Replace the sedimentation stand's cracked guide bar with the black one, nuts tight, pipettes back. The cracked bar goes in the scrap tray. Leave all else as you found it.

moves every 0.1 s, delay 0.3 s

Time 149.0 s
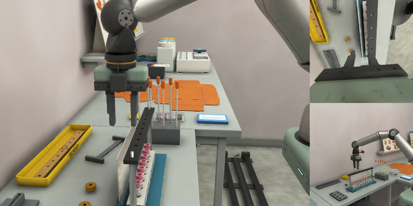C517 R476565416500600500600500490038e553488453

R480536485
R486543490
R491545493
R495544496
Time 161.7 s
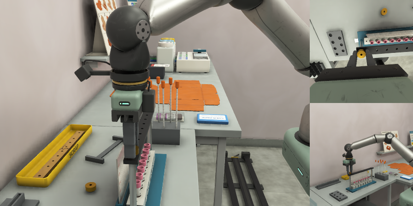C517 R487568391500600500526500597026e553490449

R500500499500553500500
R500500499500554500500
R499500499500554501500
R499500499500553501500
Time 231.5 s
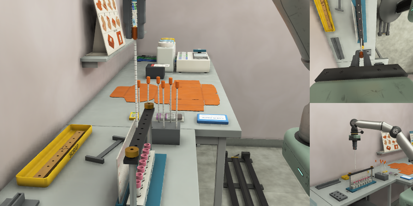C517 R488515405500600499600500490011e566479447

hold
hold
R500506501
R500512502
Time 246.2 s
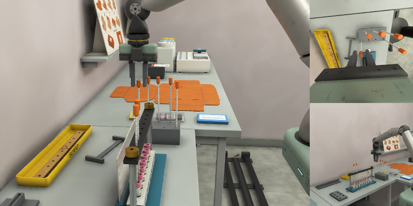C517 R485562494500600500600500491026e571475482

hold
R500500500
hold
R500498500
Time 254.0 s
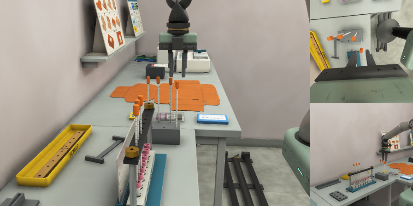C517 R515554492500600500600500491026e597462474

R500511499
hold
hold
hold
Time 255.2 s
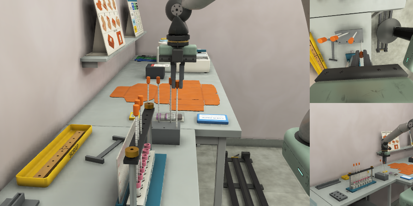C517 R515562491500600500600500491011e594463475

R500476500
R500462500
R497454498
R494453494
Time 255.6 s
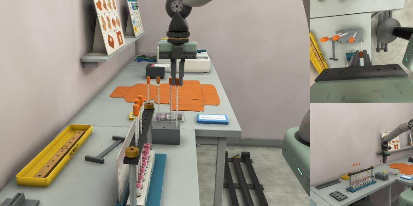C517 R515557491500600500600500491011e596462474

R487457488
R479461481
R473466476499500500500
R470467473
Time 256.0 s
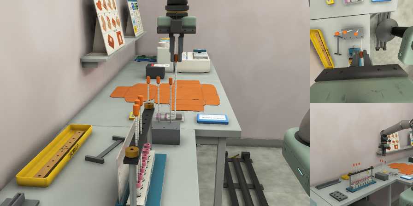C517 R512536489500600500600500491011e600461472

R472469471
R474473469
R479480463499500500500
R485489457
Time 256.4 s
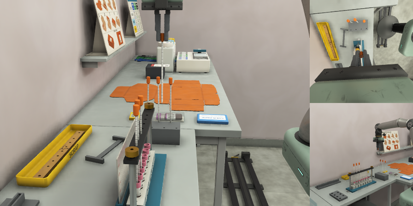C517 R500521477500600499600500491011e590464472

R491496451
R494499449
R495501449
R495501449
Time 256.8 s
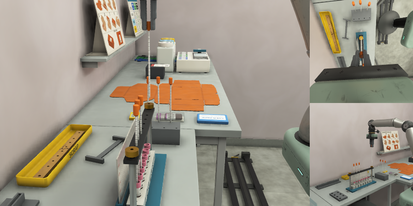C517 R493515459500600499600500491011e583467468

R496500452
R496501460
R497500471
R498500481
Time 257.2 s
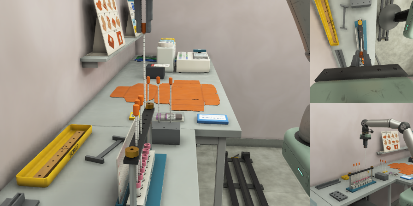C517 R491515437500600499600500491011e577470462

R500500490
R500500496
hold
hold
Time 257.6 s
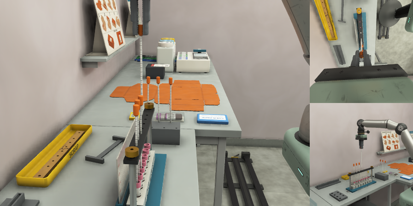C517 R490516427500600498600500491011e574471459

R500507502
R500513502
R500513501
R500513500
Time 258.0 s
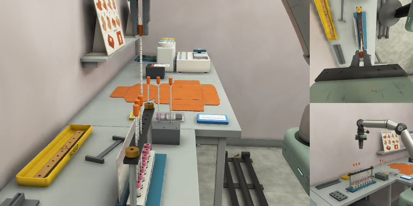C517 R490517427500600498600500491011e574471459

R500515500
R500519500
R500527500
R500535500
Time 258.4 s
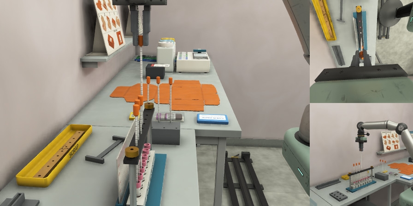C517 R490523427500600498600500491011e575471459

R500541501
R500541500
R500538500
R500533500
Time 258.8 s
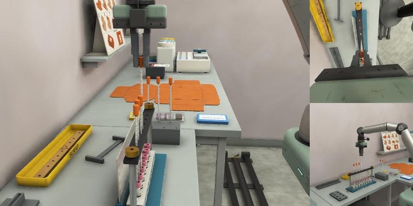C517 R490538427500600498600500491011e575471460

R500522500
R500513500
hold
hold
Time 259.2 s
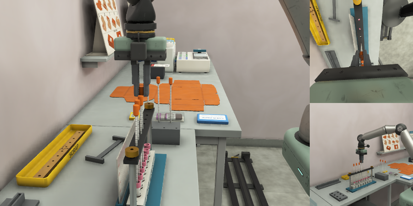C517 R490552427500600498600500491011e572472460

R500500500
hold
R500500500500500500515
hold
hold
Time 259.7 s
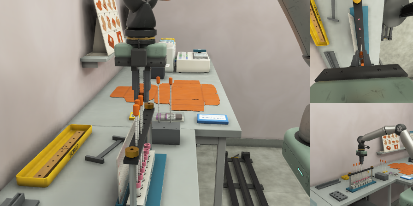C517 R490553427500600498600500491011e572473460

hold
R500500501
R501500507
R502499515
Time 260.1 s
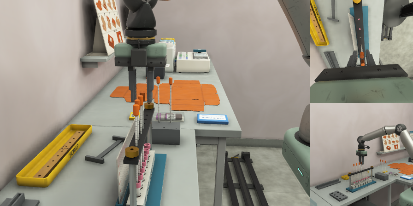C517 R490553427500600498600500491026e572473460

R503498527
R504499538
R506499546
R507500549
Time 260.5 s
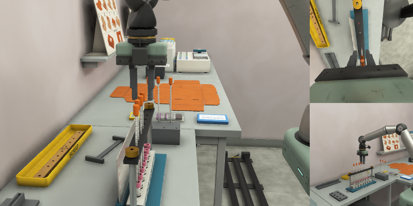C517 R491553434500600498600500491026e574471463

R508500549501500500500
R507500549
R507500549
R507501550
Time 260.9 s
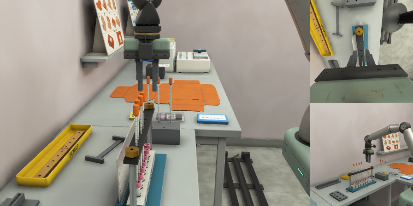C517 R494553455500600499600500491026e580468469

R507500549
R508500549
R508500549
R507500548501500500500
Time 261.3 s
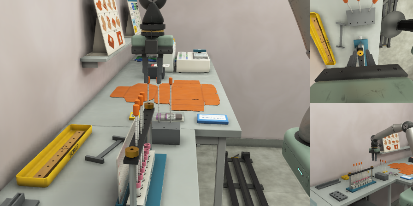C517 R497553477500600499600500491026e584467474

R506501542
R505501535
R503500524
R502500515
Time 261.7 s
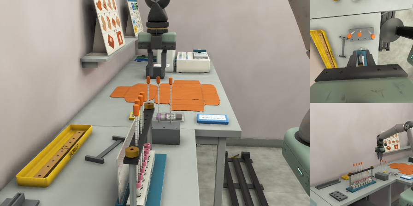C517 R500553497500600499600500491026e585467480

hold
R501500502
hold
hold
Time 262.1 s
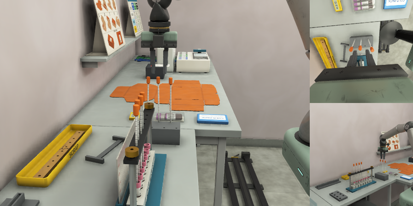C517 R501553505500600500600500491026e585468482

R499504500
R499508501
R500515502
R500519503
R500517503
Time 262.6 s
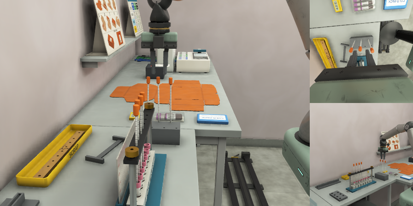C517 R501555505500600500600500491026e584468482

R500511502
R500505500
hold
R500500500
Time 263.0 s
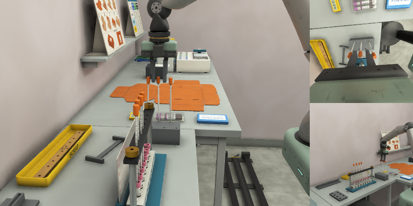C517 R501562506500600500600500491026e582469483

R500500500500500500484
R500500500
hold
hold
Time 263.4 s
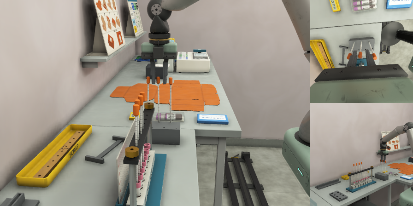C517 R501562506500600500600500491024e582469484

R500498500
R500492500
R500483500
R500469500
R500458499
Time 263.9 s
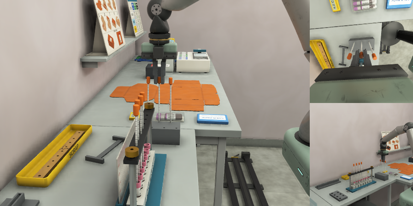C517 R501562506500600500600500491011e583469483

R499454495
R497456488
R495462477501500499500
R493467467
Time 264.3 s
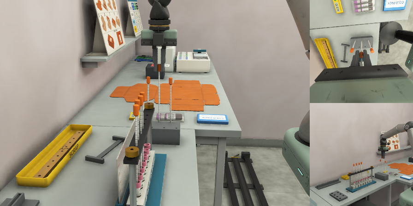C517 R501547506500600500600500491011e587467481

R492471461501500500500
R492472460
R492473459
R491474457501500500500
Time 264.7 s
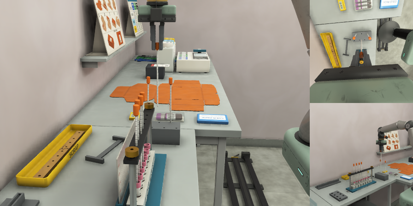C517 R499530494500600501600500491011e588466476

R492479456
R493486455
R494493452
R495498450
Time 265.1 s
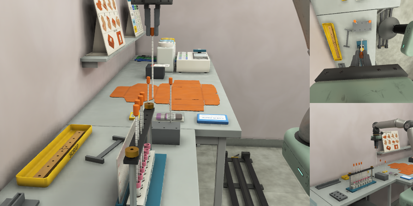C517 R495518476500600503600501491011e585466472

R496500450
R496500452
R496501459
R497501467
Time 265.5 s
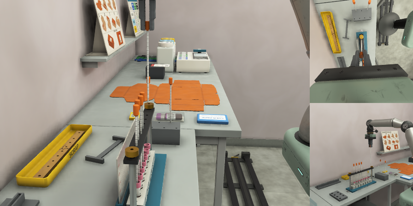C517 R493515455500600503600500491011e581468466

R498500477
R499499486
R499500494
hold
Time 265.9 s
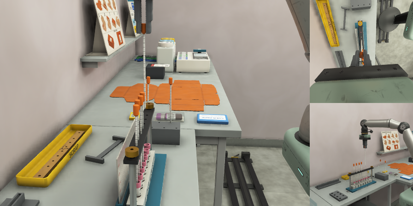C517 R491516438500600503600500491011e577470462

hold
hold
R500506501
R500512501
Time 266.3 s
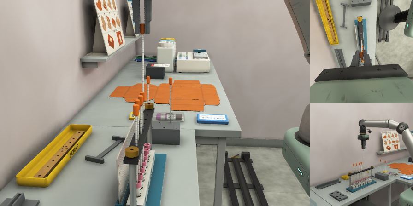C517 R491516435500600502600500491011e576470461

R500514501
R500514501
R500516500
R500519500
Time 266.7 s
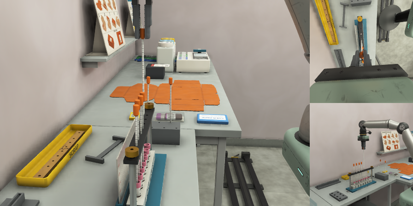C517 R491520436500600502600500491011e577470461

R500527500
R500535500
R500540500
R500542500
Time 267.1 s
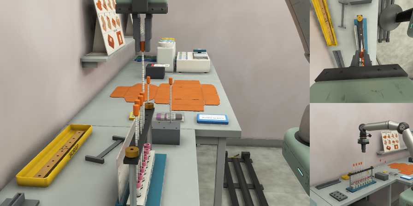C517 R491529436500600502600500491011e577470462

R500538500
R500532500
R501522500
R500513500
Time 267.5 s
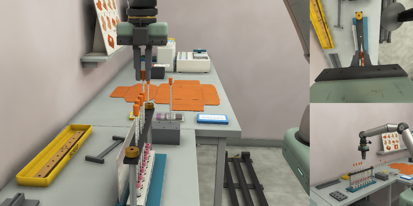C517 R491547436500600502600500491011e575471462

R500506500
hold
hold
hold
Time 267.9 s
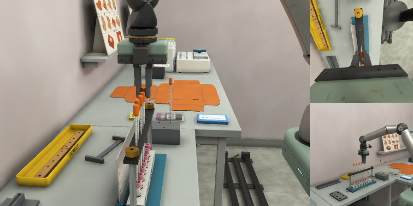C517 R491553436500600502600500491011e574471462

hold
R500500500500500500515
hold
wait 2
R500500501
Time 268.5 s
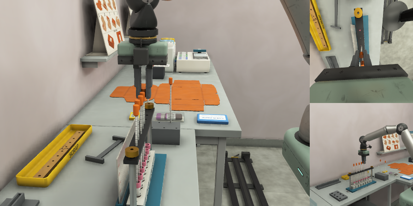C517 R491553436500600502600500491026e574471462

R501499507
R502499516
R505499529
R508499541
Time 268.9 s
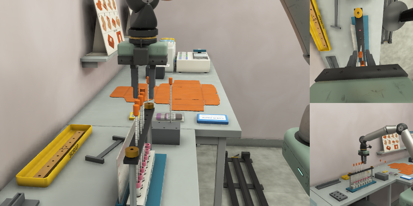C517 R491553436500600502600500491026e574471463

R512499548
R515500549
R516500549499500500500
R516499550
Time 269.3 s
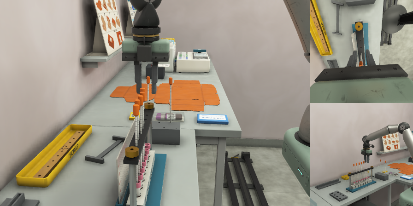C517 R494553450500600502600500491026e580468468

R516500550
R516500549
R516500549499500500500
R516500549
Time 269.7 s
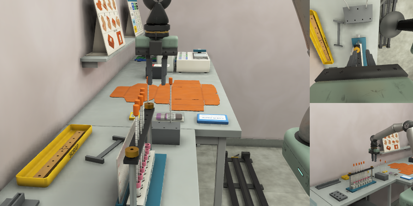C517 R501553473500600501600500491026e588465473

R515500544
R512500536
R508500526
R505500516
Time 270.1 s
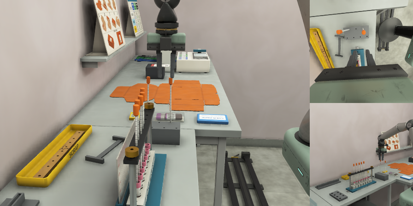C517 R508553494500600500600500491026e592464477

R502500507
hold
R500500500
hold
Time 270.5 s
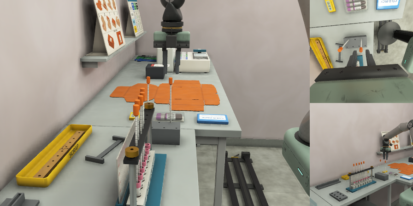C517 R511553504500600500600500491026e593464478

hold
R500504499
R500509499
R499515499
R499519498
